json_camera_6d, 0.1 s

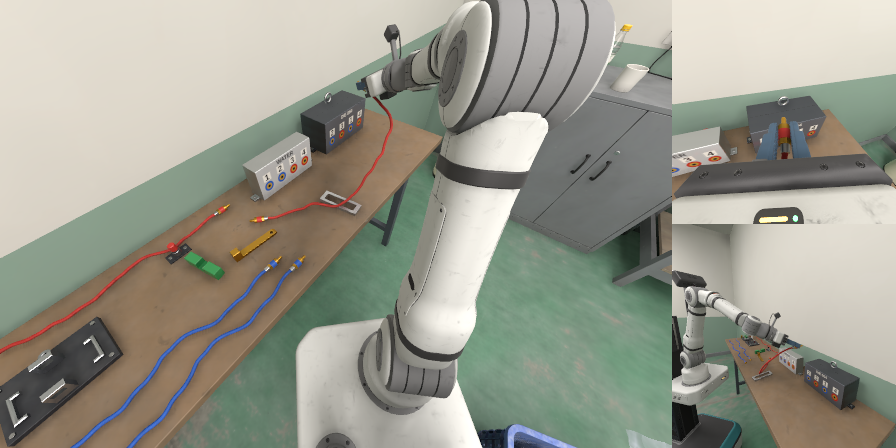R 81 -407 698, -47 -34 81, 81 -54 24, 17. Base. Camera 561, 0 -62 -79
{"arm": {"position": [0.081, -0.407, 0.698], "rotation": [-0.351, -0.771, -0.532, 0.809, -0.536, 0.243], "gripper": 0.017}, "base": [0.000, 0.000, 0.000]}

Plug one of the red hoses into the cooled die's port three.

{"arm": {"position": [0.082, -0.389, 0.750], "rotation": [-0.379, -0.779, -0.499, 0.750, -0.575, 0.328], "gripper": 0.001}, "base": [0.000, 0.000, 0.001]}
